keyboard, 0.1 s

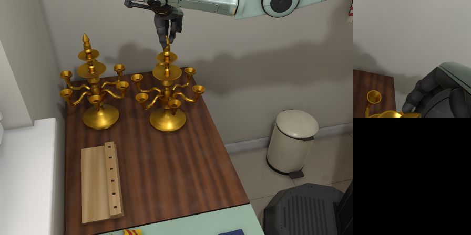R -34 621 1080, 0 100 1, 33 -1 94, 17, tips 20 38 149, 31 73 150, 8 74 150, -13 52 68. Base. Camera 1009, 0 68 74, 100 0 0

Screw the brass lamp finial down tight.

> q3 thumb 0 -2 0 index 0 2 0 middle 0 2 0
